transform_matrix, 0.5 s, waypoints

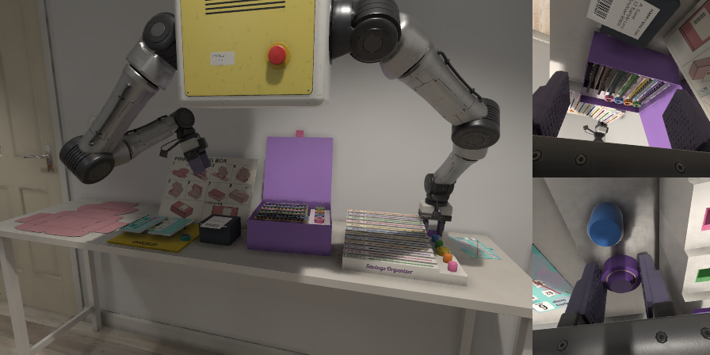R 483 -499 850, 7 0 -100, 2 100 0, 35. L 290 291 1073, 9 -38 -92, 97 24 0, 94. Base. Camera -679 -203 1253, 95 26 -20, 26 -96 0
right matrix: -0.998 0.022 0.067 0.483 0.022 1.000 0.002 -0.499 -0.067 0.004 -0.998 0.850; gripper: 0.035
left matrix: -0.220 0.971 0.091 0.290 0.895 0.238 -0.377 0.291 -0.388 -0.002 -0.922 1.073; gripper: 0.094
base: 0.000 0.000 0.000

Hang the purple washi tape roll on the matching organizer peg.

right matrix: -0.998 0.010 0.067 0.482 0.010 1.000 0.004 -0.499 -0.067 0.005 -0.998 0.849; gripper: 0.050
left matrix: -0.220 0.971 0.091 0.290 0.895 0.238 -0.378 0.291 -0.388 -0.002 -0.922 1.073
